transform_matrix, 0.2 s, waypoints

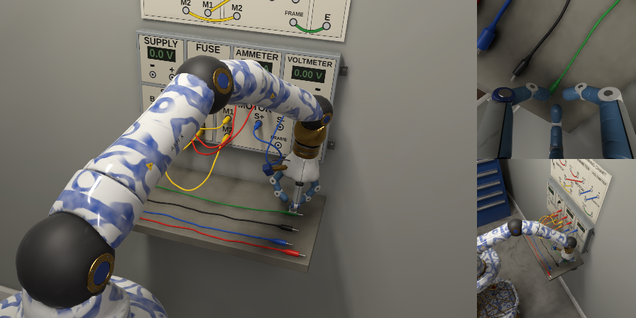R 634 -184 847, 3 11 -99, 98 21 5, 22, tips 0 -19 133, 17 9 133, -17 10 132. Base. Camera -290 -312 1456, 85 25 -47, 30 -95 5
matrix: -0.218 0.975 0.031 0.634 0.971 0.214 0.109 -0.184 0.100 0.054 -0.994 0.847; gripper: 0.022; thumb: 0.000 -0.019 0.133; index: 0.017 0.009 0.133; middle: -0.017 0.010 0.132
base: 0.000 0.000 0.000

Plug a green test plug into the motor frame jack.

matrix: -0.219 0.975 0.032 0.634 0.971 0.215 0.107 -0.171 0.098 0.054 -0.994 0.833; gripper: 0.023; middle: -0.016 0.009 0.133
